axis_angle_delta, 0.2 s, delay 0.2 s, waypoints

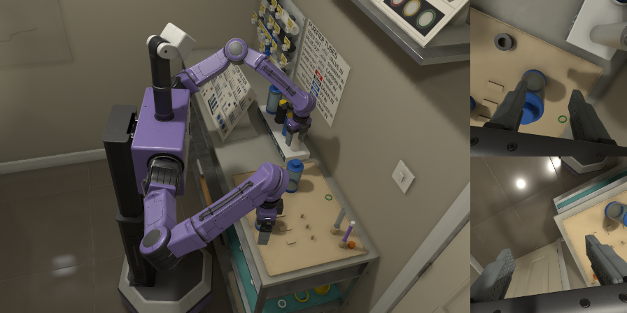R 380 -409 400, 0 0 -100, 0 100 0, 94. L 574 160 220, 0 1 -100, 87 49 0, 56. Base. Camera 230 -1068 1366, 5 70 -72, 100 -1 7

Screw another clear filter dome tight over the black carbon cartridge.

right position: 0.0 0.0 0.0; rotation: 1.00 0.01 -0.05 0.1
left position: 0.6 -6.2 -1.0; rotation: -0.02 -0.03 1.00 12.5
